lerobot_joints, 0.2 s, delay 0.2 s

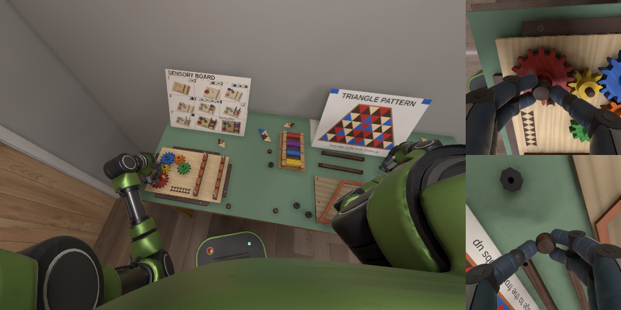R joints 68 26 74 21 -67 147, 345 -766 75, 0 1 -100, -80 60 0, 13, tips 0 -15 145, 12 17 146, -12 13 146. L joints 15 -5 113 26 -80 140, 468 278 65, -4 -1 -100, 89 -45 -3, 13, tips 0 16 145, 12 -15 146, -12 -15 146. Torso joints 650. Base. Camera 98 -13 838, 48 -8 -88, -16 -99 0
{"right_j1.pos": 67.6, "right_j2.pos": 26.4, "right_j3.pos": 74.4, "right_j4.pos": 21.1, "right_j5.pos": -66.6, "right_j6.pos": 147.1, "right_grip.pos": 10, "right_thumb_x.pos": 0.0, "right_thumb_y.pos": -14.9, "right_thumb_z.pos": 144.6, "right_index_x.pos": 11.5, "right_index_y.pos": 16.6, "right_index_z.pos": 145.9, "right_middle_x.pos": -11.5, "right_middle_y.pos": 13.4, "right_middle_z.pos": 146.1, "left_j1.pos": 15.4, "left_j2.pos": -4.5, "left_j3.pos": 113.4, "left_j4.pos": 25.8, "left_j5.pos": -80.1, "left_j6.pos": 140.5, "left_grip.pos": 11, "left_thumb_x.pos": 0.0, "left_thumb_y.pos": 15.5, "left_thumb_z.pos": 144.7, "left_index_x.pos": 11.5, "left_index_y.pos": -14.8, "left_index_z.pos": 146.0, "left_middle_x.pos": -11.5, "left_middle_y.pos": -15.3, "left_middle_z.pos": 146.2, "t1.pos": 650.4, "forward.pos": 0.0, "left.pos": 0.0, "turn_left.pos": 0.0}

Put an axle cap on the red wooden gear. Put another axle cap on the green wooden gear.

{"right_j1.pos": 67.6, "right_j2.pos": 26.4, "right_j3.pos": 74.3, "right_j4.pos": 21.1, "right_j5.pos": -66.6, "right_j6.pos": 147.1, "right_grip.pos": 0, "right_thumb_x.pos": 0.0, "right_thumb_y.pos": -6.2, "right_thumb_z.pos": 141.3, "right_index_x.pos": 11.5, "right_index_y.pos": 8.7, "right_index_z.pos": 143.0, "right_middle_x.pos": -11.5, "right_middle_y.pos": 6.6, "right_middle_z.pos": 143.4, "left_j1.pos": 15.3, "left_j2.pos": -4.7, "left_j3.pos": 112.6, "left_j4.pos": 25.9, "left_j5.pos": -79.2, "left_j6.pos": 140.2, "left_grip.pos": 0, "left_thumb_x.pos": 0.0, "left_thumb_y.pos": 9.0, "left_thumb_z.pos": 142.6, "left_index_x.pos": 11.5, "left_index_y.pos": -8.8, "left_index_z.pos": 144.0, "left_middle_x.pos": -11.5, "left_middle_y.pos": -9.3, "left_middle_z.pos": 144.3, "t1.pos": 650.4, "forward.pos": 0.0, "left.pos": 0.1, "turn_left.pos": 0.0}
